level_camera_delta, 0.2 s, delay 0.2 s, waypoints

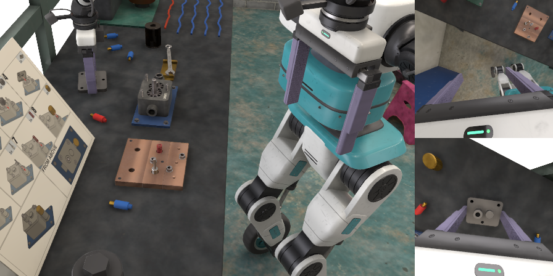R -292 712 1123, 0 100 0, -19 0 98, 99. L 197 422 577, 0 100 0, -44 0 90, 128. Base. Camera 727, 4 63 78, 100 -6 0

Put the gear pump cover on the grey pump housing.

R507466496500501500490 L500500500 B500500500
